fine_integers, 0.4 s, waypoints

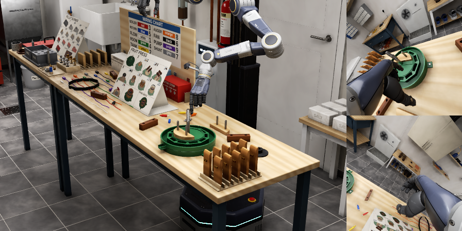R 492 26 535, 0 0 -100, 100 0 0, 41, tips 15 19 124, 24 75 125, 6 75 125, -10 40 66, -21 39 60. L 423 314 129, 0 0 -100, -85 -53 0, 62, tips 15 6 125, 15 -99 125, 6 -43 74, -10 -41 66, -21 -39 59. Base. Camera 1703 2141 979, -50 -79 -37, -84 54 -1
49233,2580,53457,-22214,-22207,57,4140,1508,1872,12429,2406,7490,12544,602,7534,12509,-995,4032,6620,-2143,3916,5974,42255,31423,12867,27449,-15193,-25,6163,1505,557,12450,1510,-9878,12545,599,-4333,7409,-985,-4053,6614,-2140,-3894,5948,0,0,0

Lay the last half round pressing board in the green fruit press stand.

49180,2521,53533,-22210,-22211,29,4110,1518,1849,12430,2381,7570,12508,603,7648,12491,-1017,4021,6610,-2147,3954,6012,38130,33672,11269,30331,-8240,11,6154,1510,557,12452,1515,-9832,12550,601,-4307,7370,-985,-4052,6616,-2101,-3901,5892,16,26,1
